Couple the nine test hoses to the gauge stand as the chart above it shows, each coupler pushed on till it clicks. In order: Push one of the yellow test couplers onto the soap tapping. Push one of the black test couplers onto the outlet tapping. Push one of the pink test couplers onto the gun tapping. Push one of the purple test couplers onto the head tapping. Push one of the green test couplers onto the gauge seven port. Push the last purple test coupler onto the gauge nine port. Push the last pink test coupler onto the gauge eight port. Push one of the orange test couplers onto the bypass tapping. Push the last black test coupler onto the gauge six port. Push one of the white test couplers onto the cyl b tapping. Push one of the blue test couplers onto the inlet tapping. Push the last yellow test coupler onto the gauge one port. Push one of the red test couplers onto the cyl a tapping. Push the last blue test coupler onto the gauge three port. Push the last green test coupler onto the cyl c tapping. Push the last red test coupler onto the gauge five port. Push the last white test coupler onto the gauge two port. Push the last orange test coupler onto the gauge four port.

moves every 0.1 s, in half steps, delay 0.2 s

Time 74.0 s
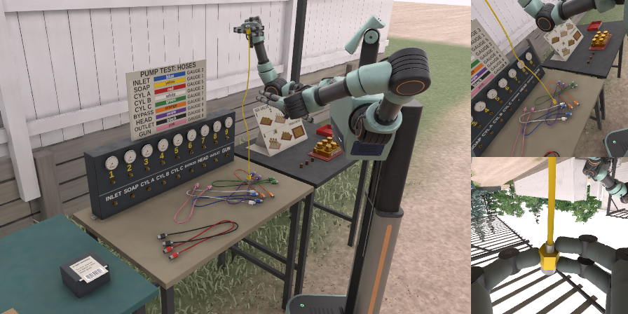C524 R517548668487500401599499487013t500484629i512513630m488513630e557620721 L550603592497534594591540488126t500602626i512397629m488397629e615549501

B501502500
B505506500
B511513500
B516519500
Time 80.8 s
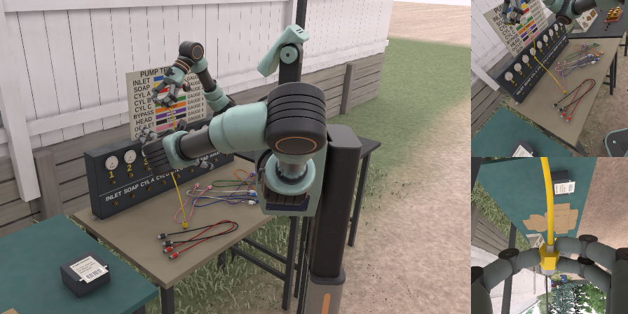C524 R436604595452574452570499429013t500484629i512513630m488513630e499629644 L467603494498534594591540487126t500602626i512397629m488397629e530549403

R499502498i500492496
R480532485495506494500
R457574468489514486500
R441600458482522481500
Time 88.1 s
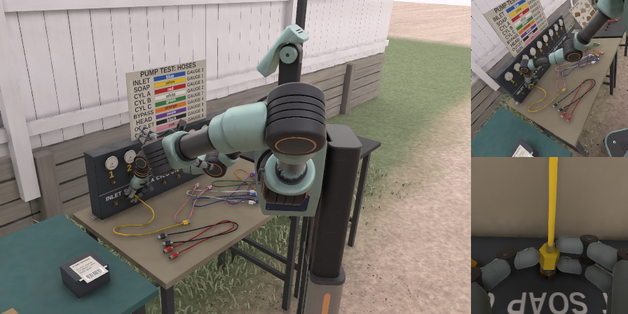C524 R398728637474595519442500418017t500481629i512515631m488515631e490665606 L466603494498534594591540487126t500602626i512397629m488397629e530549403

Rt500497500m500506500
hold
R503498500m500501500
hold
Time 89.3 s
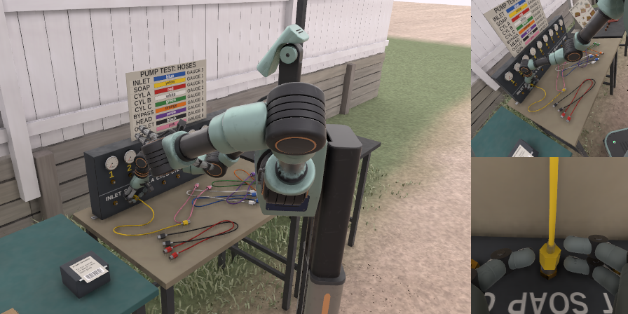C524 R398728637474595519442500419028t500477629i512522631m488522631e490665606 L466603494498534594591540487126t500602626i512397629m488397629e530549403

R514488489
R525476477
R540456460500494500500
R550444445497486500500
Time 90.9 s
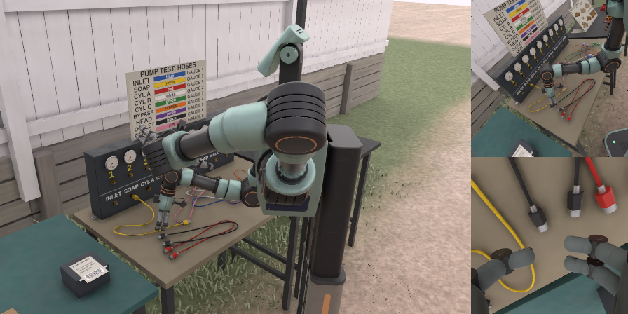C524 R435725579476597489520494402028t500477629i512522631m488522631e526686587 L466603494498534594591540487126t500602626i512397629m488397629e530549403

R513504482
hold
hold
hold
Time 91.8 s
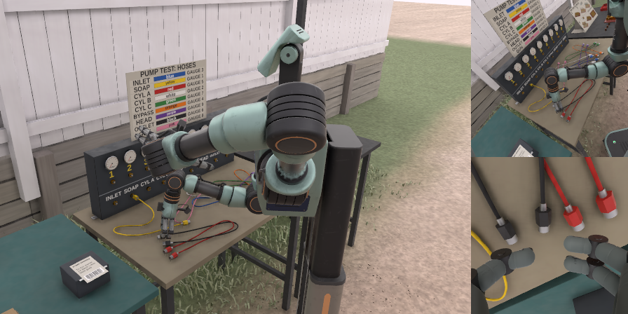C524 R440727570478597487528493404028t500477629i512522631m488522631e531687577 L466603494498534594591540488126t500602626i512397629m488397629e530549403

R471514495500504497500
R464518493500504497500
R455522492502504496500
R465530495502504496500
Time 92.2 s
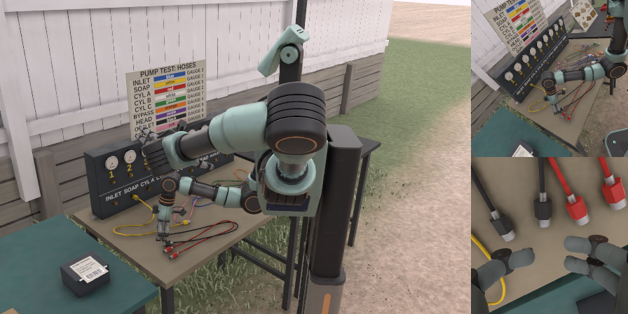C524 R435730569480597487526493404028t500477629i512522631m488522631e526687576 L466603494498534594591540488126t500602626i512397629m488397629e530549403

R482540496500504497500
R507538502500504500500
R532522508
R551510513
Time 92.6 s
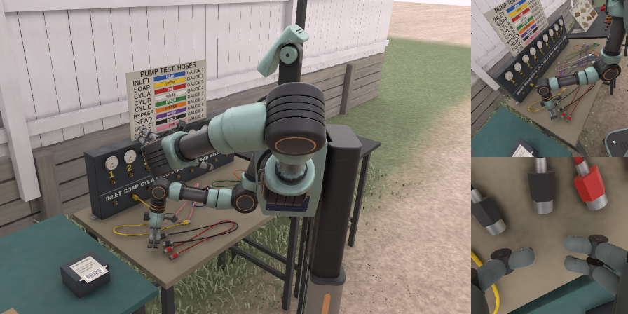C524 R428738568483598489523493403028t500477629i512522631m488522631e518685574 L466603494498534594591539488126t500602626i512397629m488397629e530549403

R555502515
R553500512
R546500510
R535502508
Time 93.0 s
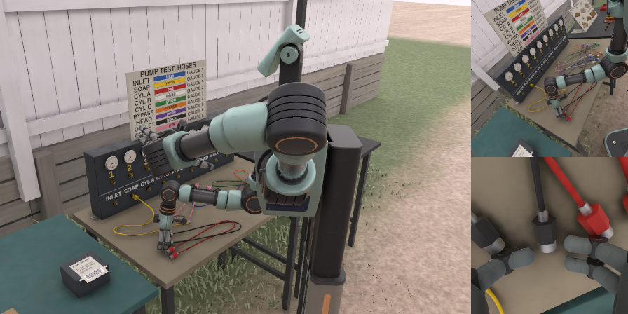C524 R438740571482598489522493403028t500477629i512522631m488522631e527687575 L467603494498534594591540487126t500602626i512397629m488397629e530549403

R525504509
R515504506
hold
R503500500
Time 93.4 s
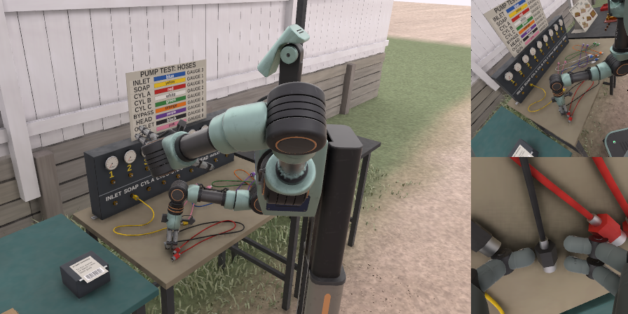C524 R445741572482598489522493403028t500477629i512522631m488522631e534687577 L466603494498534594591540488126t500602626i512397629m488397629e530549403

Rt500505501i500496500m500496500
Rt500506500i500495500m500495500
Rt500505500i500495500m500495500
Rt500503500i500495500m500495500
Rt500497500i500495500m500499500
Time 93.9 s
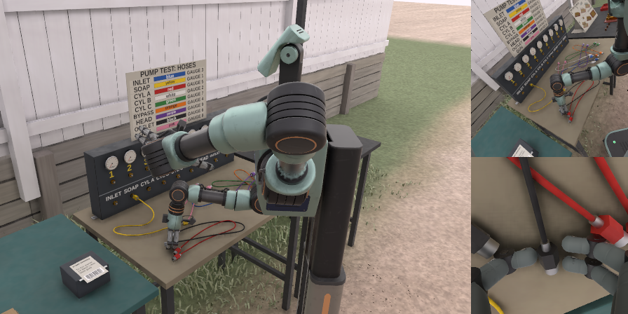C524 R445741572482598489522493403020t500481630i512518631m488519631e535688577 L466603494498534594591540488126t500602626i512397629m488397629e530549403

Ri500495500
Rt500504497i500497498m500496498
Rt500512494i500494496m500491496
Rt500514493i500493495m500490495
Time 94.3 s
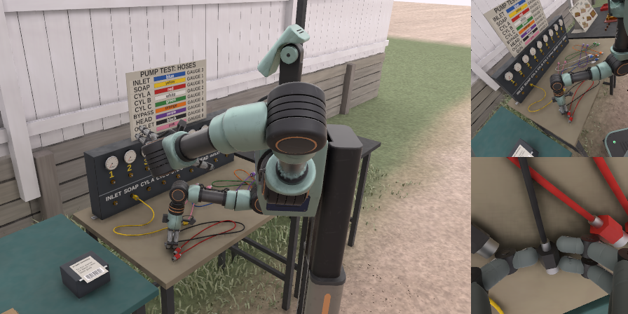C524 R445741572482598489522493403019t500480630i512514631m488517631e535687577 L466603494498534594591540488126t500602626i512397629m488397629e530549403

Rt500509496i500494497m500493497
Rt500509496i500492497m500491496
hold
hold
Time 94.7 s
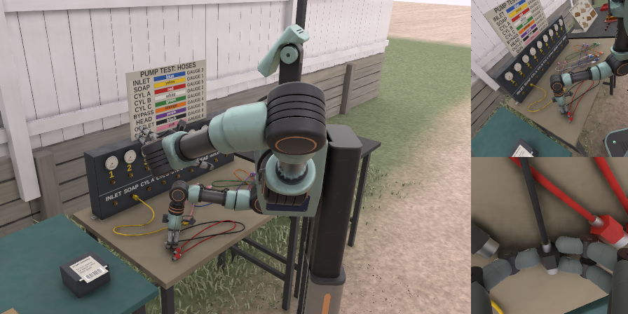C524 R445741572482598489522493403015t500483628i512514630m488515630e535688577 L466603494498534594591540488126t500602626i512397629m488397629e530549403

R501480502
R501460507500502500500
R497440522500508500500
R494432543501518502500
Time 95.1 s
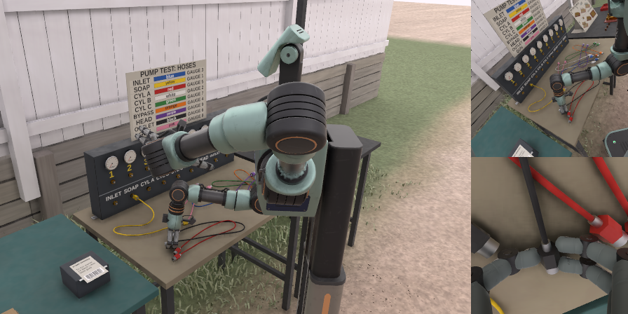C524 R445740572482598489522493403015t500483629i512514630m488515630e535688577 L466603494498534594591540488126t500602626i512397629m488397629e530549403

R487450574502534503500
R482476599504548505500
R479494611504554505500
R480498610504554505500
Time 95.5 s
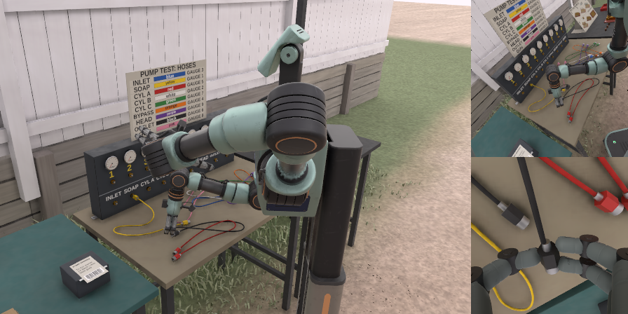C524 R443728581480598493508494401015t500483629i512514630m488515630e533687586 L466603494498534594591540488126t500602626i512397629m488397629e530549403

R482498603504546505500
R484496589502536503500
R488496566501524502500
R494498543503512500500
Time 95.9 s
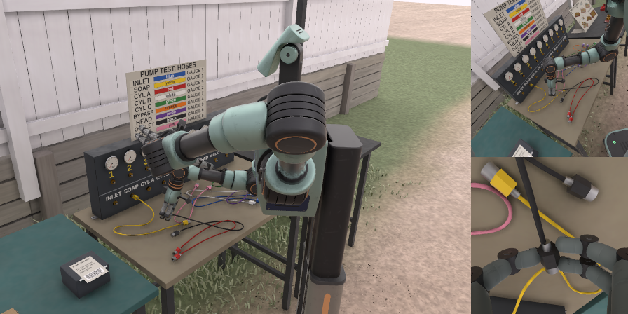C524 R439727604476597504471497404015t500483629i512514630m488515630e532682605 L466603494498534594591540488126t500602626i512397629m488397629e530549403

R497498522503504500500
R501498507501502502500
hold
hold
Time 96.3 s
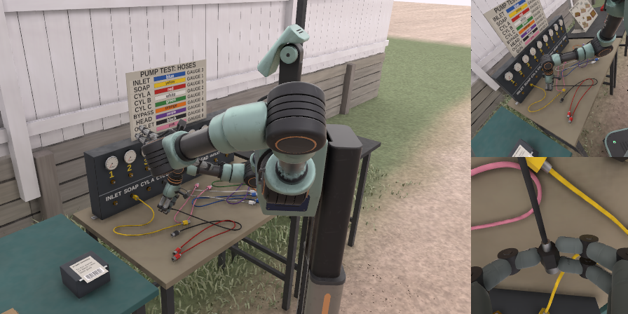C524 R437727615476597508460497408015t500483629i512514630m488515630e530679612 L466603494498534594591540488126t500602626i512397629m488397629e530549403

hold
B497496500
B492490500
B486482500
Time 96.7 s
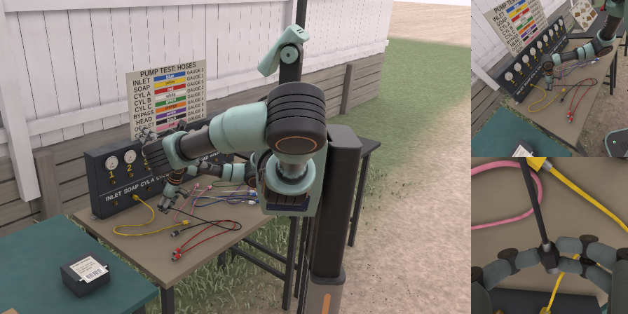C524 R437727615476597508460497409015t500483629i512514630m488515630e530679612 L466603494498534594591540487126t500602626i512397629m488397629e530549403

B479475500
B473468500
B469462499
B465456499
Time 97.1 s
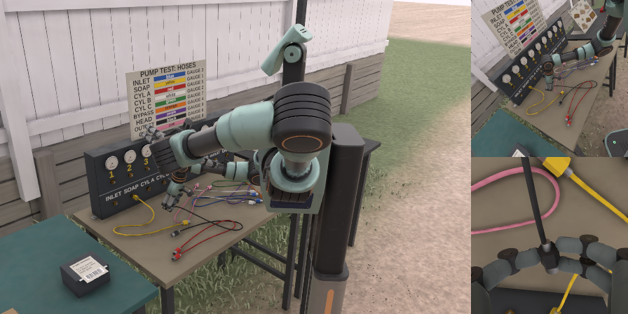C524 R443727623476597508460498408015t500483629i512514630m488515630e539679623 L473604501498534594591539488126t500602626i512397629m488397629e539549413

B461453500
B459450500
Rt500509496i500492495m500491495 B458448499
B456446499
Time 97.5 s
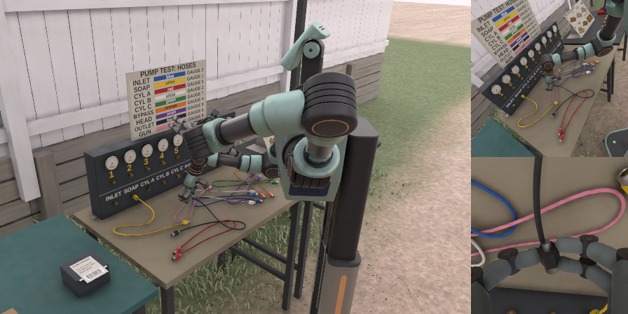C524 R458727639476597508460498409015t500483629i512514630m488515630e551679637 L487603518498534594591540487126t500602626i512397629m488397629e550549427

B455446500
B455446500
B456448500
B460452499
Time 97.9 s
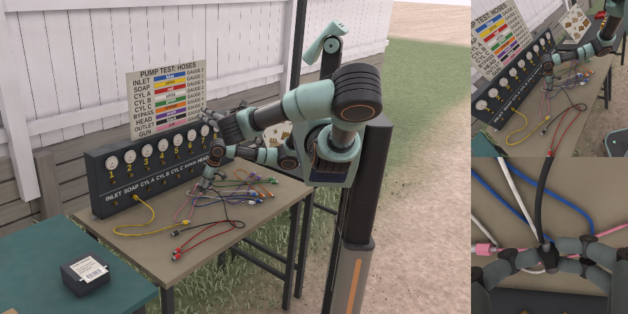C524 R477727662476597508460497409015t500483629i512514630m488515630e570679659 L506603541498534594591539487126t500602626i512397629m488397629e569549450

B463455499
B468460500
B471464500
Rt500511495i500492496m500490496 B476471500
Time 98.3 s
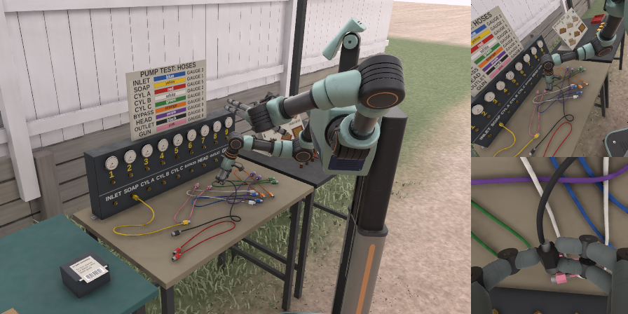C524 R496727684475597508459497409015t500483629i512513630m488515630e588679680 L525603563499534594591540487126t500602626i512397629m488397629e587548471

Rm500490495 B482478500
Rt500511494 B488485500
Ri500491496 B494492500
Rt500512493i500491495
